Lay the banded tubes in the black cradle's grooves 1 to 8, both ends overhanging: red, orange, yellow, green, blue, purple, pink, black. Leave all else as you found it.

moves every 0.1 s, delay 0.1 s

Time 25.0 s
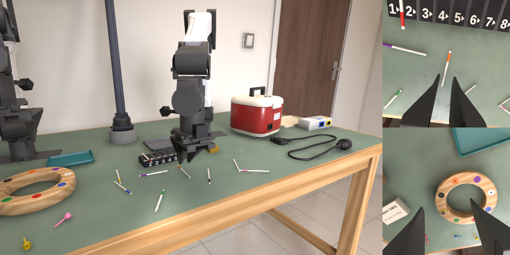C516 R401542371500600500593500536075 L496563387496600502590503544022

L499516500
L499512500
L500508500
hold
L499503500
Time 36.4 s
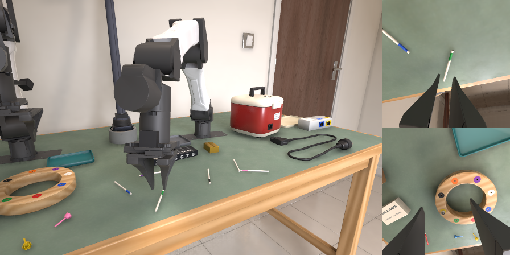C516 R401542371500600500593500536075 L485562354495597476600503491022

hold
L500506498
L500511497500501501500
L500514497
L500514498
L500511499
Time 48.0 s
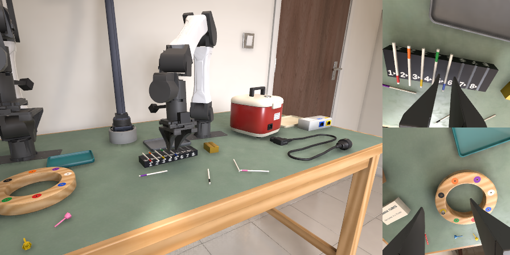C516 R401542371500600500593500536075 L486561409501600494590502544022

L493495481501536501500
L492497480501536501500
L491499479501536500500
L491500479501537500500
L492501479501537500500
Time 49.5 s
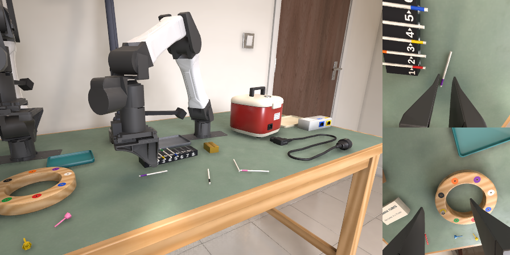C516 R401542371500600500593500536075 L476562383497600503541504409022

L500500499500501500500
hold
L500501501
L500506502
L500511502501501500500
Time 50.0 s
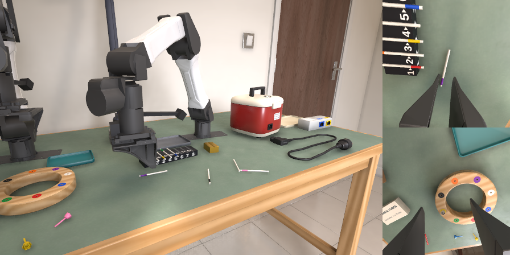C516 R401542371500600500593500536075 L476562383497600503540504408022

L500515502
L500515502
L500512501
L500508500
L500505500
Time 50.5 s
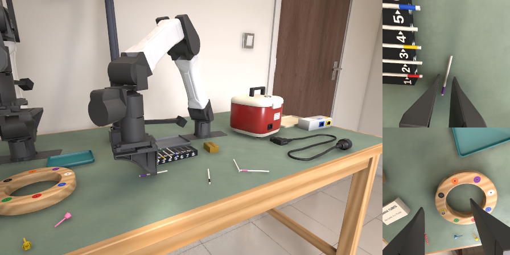C516 R401542371500600500593500536075 L476568384497600504539504408022

L499503501501500501478
hold
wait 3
L499503502501500500500
hold
hold
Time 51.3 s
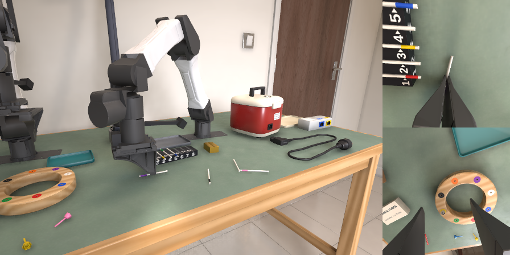C516 R401542371500600500593500536075 L476568384498600503539504408003

L500499501501499501500
L500495503501496501500
L502489507501487500500
L505484511500476499500
L508484516500468499500
L509487519500465499500
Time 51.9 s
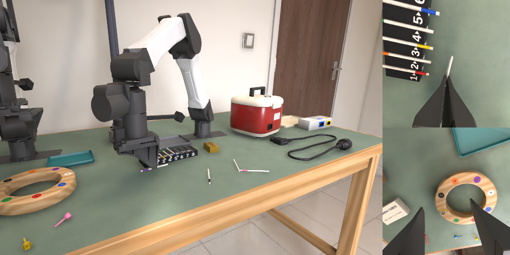C516 R401542371500600500593500536075 L478563388497600503562505422003

L510490521500464499500
L511492523501463499500
L512494524501464499500
L512495524501464499500
L512496524501464499500
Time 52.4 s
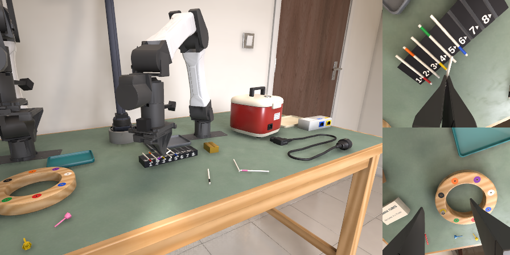C516 R401542371500600500593500536075 L483560398497600503595504470003

L512497523501464499500
L512499523501463499500
L511500523500463499500
L511502522500465500500
L510504519501469500500
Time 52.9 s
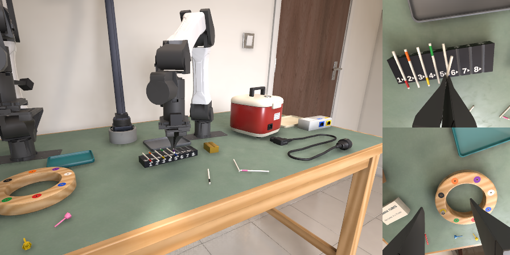C516 R401542371500600500593500536075 L488559409496600502596503529003

L508505514501476500500
L505505508500484500500
L502503504500491500500
hold
hold
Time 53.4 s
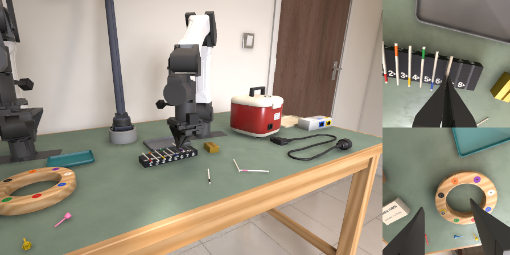C516 R401542371500600500593500536075 L491561413496600502586502552003

hold
L500503499499500500500
L500506499498499499500
L500506499
L500504500
L500502500
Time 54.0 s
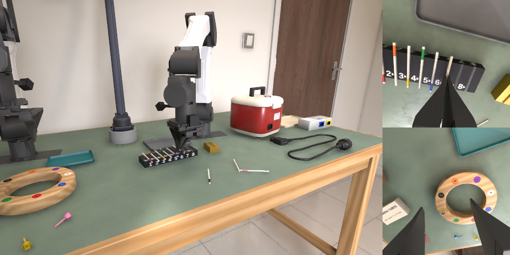C516 R401542371500600500593500536075 L491563413497600500585503552003

L500501500500500499500
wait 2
L500500499500500500511
hold
L500499500
hold
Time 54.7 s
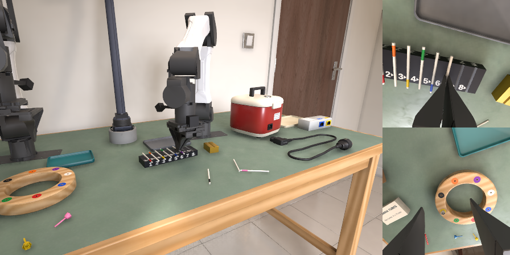C516 R401542371500600500593500536075 L491563413497600500585502552003

hold
hold
hold
hold
L504495498500498500500
L510491495500494500508
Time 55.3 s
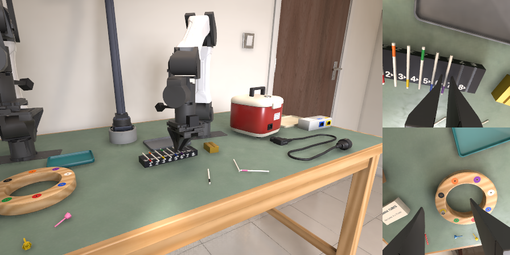C516 R401542371500600500593500536075 L491563413497600500585502553014

L523491488500488500500
L537493481500481500500
L546496477501476500500
L550498476501474501500
L551499475501474501500
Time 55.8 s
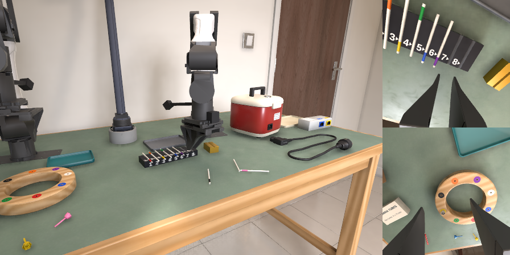C516 R401542371500600500593500536075 L505560405497600500568502573022

L551500474501474501500
L551502473501473501500
L551503474501473501500
L550503476501475501500
L547504479500477501500
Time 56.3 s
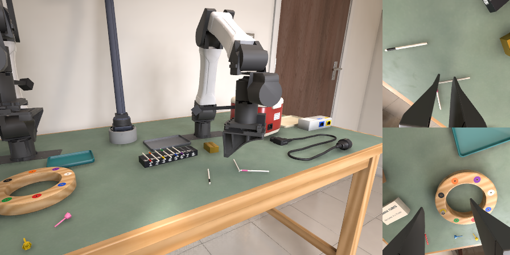C516 R401542371500600500593500536075 L530560393496600499530502595022

L537505484500482500500
L524505490500488500500
L512503494500494500500
hold
L501500499500499500500
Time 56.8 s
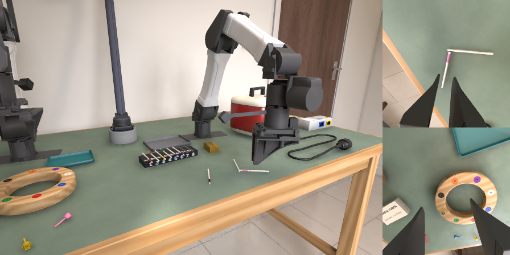C516 R401542371500600500593500536075 L543562387496600499509502600022

hold
L500502500
L499506500
L499510501501499501500
L500513501
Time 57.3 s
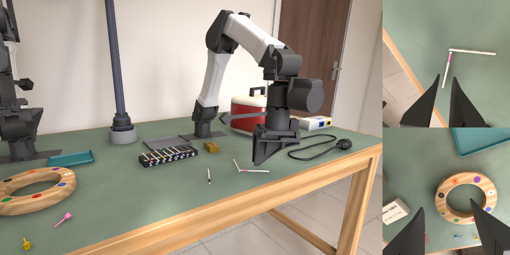C516 R401542371500600500593500536075 L543564387496600499508501600022

L499514500
L500512500
L500508500
L500504499
hold
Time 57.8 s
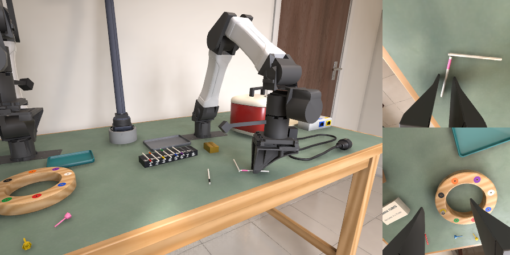C516 R401542371500600500593500536075 L543568387496600499508501600022

L500502499500500501478
hold
hold
hold
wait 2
L499495498498502500500
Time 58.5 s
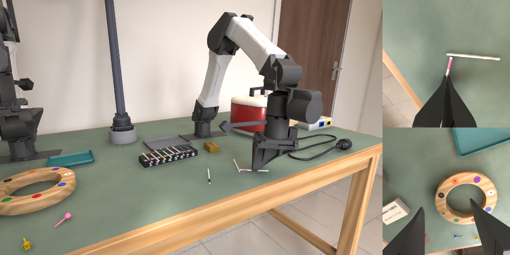C516 R401542371500600500593500536075 L543568388495600500508500600003

L495487500498505500500
L483481508499512500500
L469479517499520500500
L458483524499525500500
L453488528499526500500
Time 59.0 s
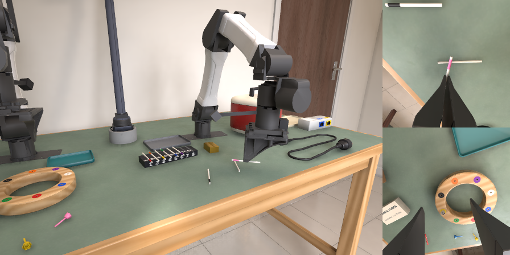C516 R401542371500600500593500536075 L532561393495600500531502595003

L451494530500526500500
L450497532500527500500
L450499533500527500500
L450500533500527500500
L452502531500526499500
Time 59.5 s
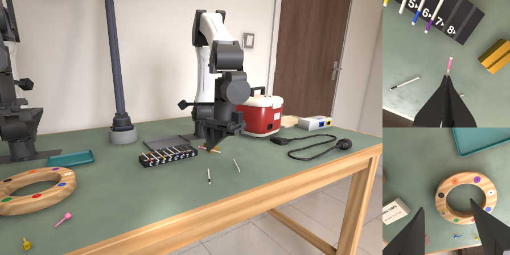C516 R401542371500600500593500536075 L509559407495600501568503573003

L457503528500524499500
L468504521500518500500
L479504514500512500500
L489503507
L495501503500503500500
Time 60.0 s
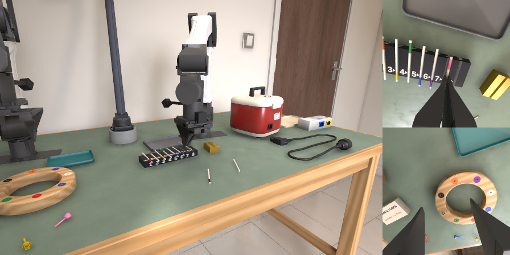C516 R401542371500600500593500536075 L495561416496600502585503552003

hold
hold
L500503499501500501500
L499505499502500502500
L499506500
L499505500501500501500
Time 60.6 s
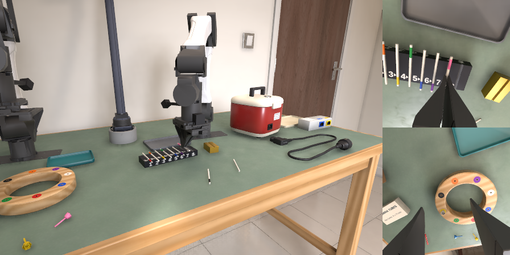C516 R401542371500600500593500536075 L494562416494600504586503552003

hold
hold
L500501500
hold
L500500500500500500511
hold
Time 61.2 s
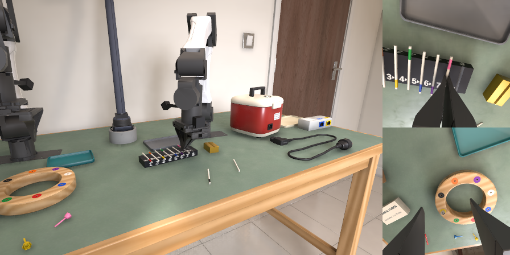C516 R401542371500600500593500536075 L494563416494600504585503552004

hold
hold
hold
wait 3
L501496496500502500500
L504492491500504500508
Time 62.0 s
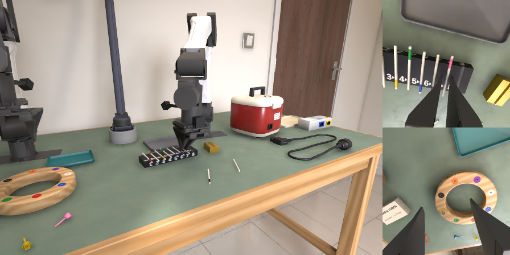C516 R401542371500600500593500536075 L494563416494600505586503551014

L510492479499509500500
L516495469499514500500
L520497461498518500500
L521499458498520500500
L522501457498520500500
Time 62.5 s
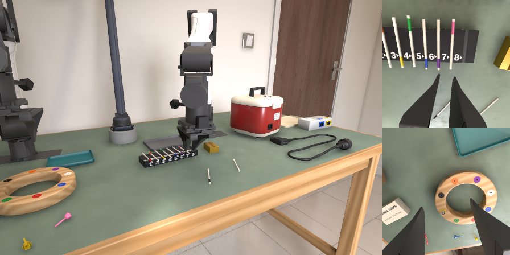C516 R401542371500600500593500536075 L501560401495600503595504530022

L523502457498520500500
L522503458498519500500
L519504461499518500500
L514505470499514500500
L509504481499509500500
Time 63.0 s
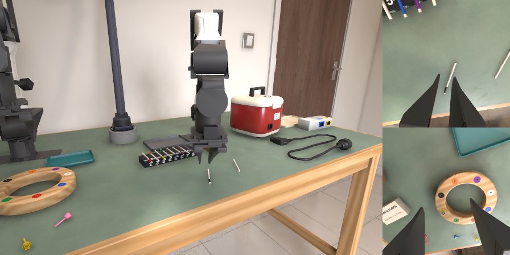C516 R401542371500600500593500536075 L510561382495600502600505501022

L505503490
L502502496500502500500
hold
hold
L501505501
L502511502501500499500
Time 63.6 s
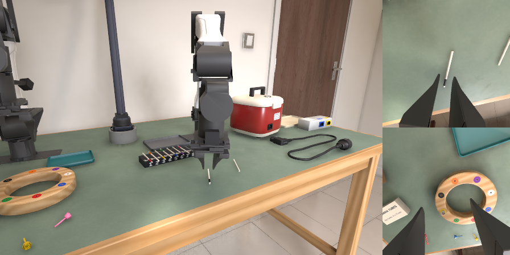C516 R401542371500600500593500536075 L512562380495600501600505497022

L502514502
L502515501
L501512500
L501508500
L501504500
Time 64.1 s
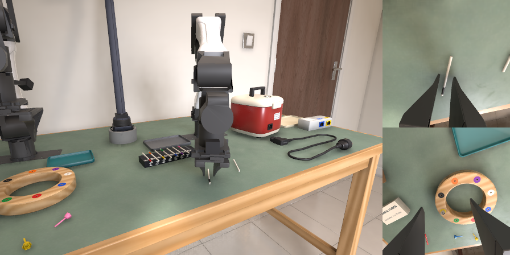C516 R401542371500600500593500536075 L512568380496600502600504498022

L501503500500500500478
hold
hold
L499503500
hold
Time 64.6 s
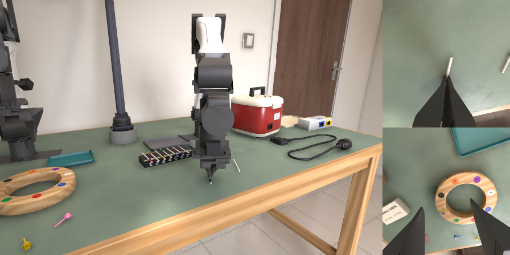C516 R401542371500600500593500536075 L513568380496600502600504498003

hold
L498497502500499500500
L496490507500496500500
L493484519500491500500
L488481531500486500500
L485483541501482500500
L483486546501480500500
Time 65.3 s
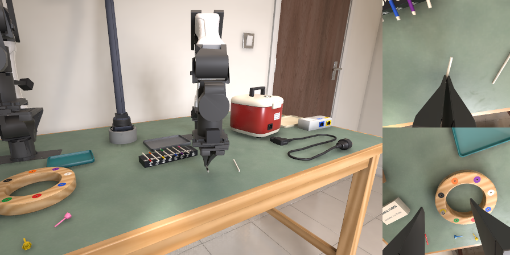C516 R401542371500600500593500536075 L508562391496600502599503514003

L483489549501480500500
L482491550501480500500
L483496549501481500500
L484501544501482500500
L489506532501486500500
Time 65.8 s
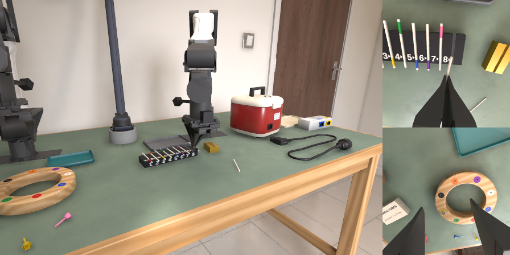C516 R401542371500600500593500536075 L500559413496600502590503544003

L493508519500491500500
L497507508
L499503503500498500500
hold
hold
L500503501
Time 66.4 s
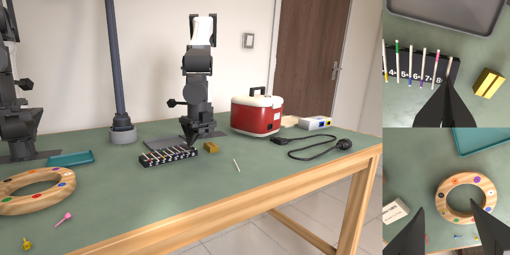C516 R401542371500600500593500536075 L499561418496600502586503551003

L500506502499499499500
L500507502
L501506501
hold
hold
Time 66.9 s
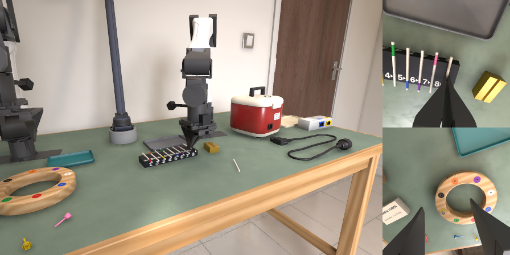C516 R401542371500600500593500536075 L499563419497600501585502552003

hold
L500500500500500500512
hold
hold
L501500500
hold
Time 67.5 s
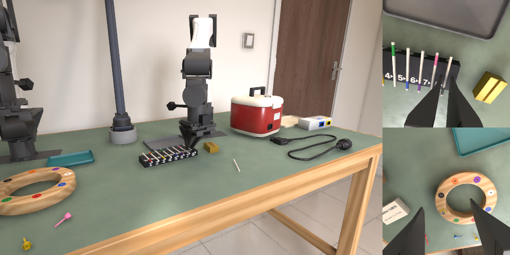C516 R401542371500600500593500536075 L499563418496600501585503552015

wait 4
L500494500
L500487501500500500540
L501477504500500500540
L502469508500500499540
L503464513500500499530
L505465515500500500500
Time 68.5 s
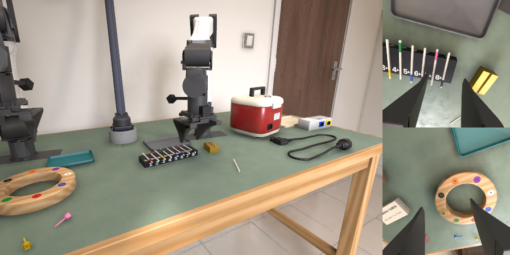C516 R401542371500600500593500536075 L499554420497600501585502552074

L504474513
L503483509
L501491505
hold
hold
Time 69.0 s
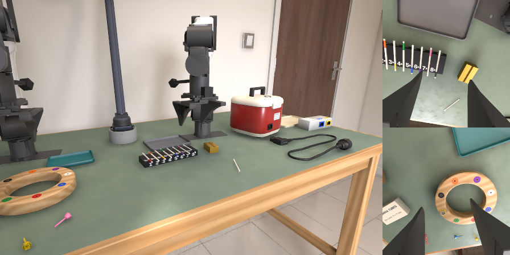C516 R401542371500600500593500536075 L501545425497600501585502552075

hold
hold
hold
hold
hold
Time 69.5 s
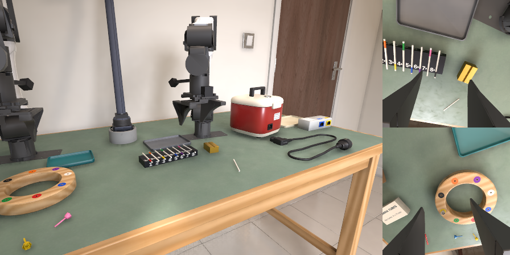C516 R401542371500600500593500536075 L501545425497600501585502552075

hold
hold
hold
hold
hold
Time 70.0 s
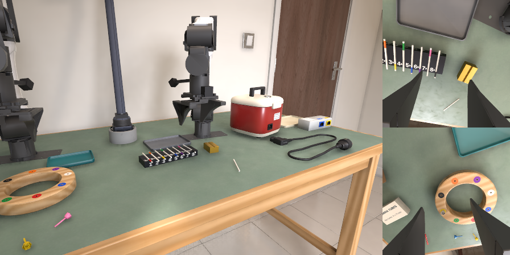C516 R401542371500600500593500536075 L501545425497600501585502552075

done
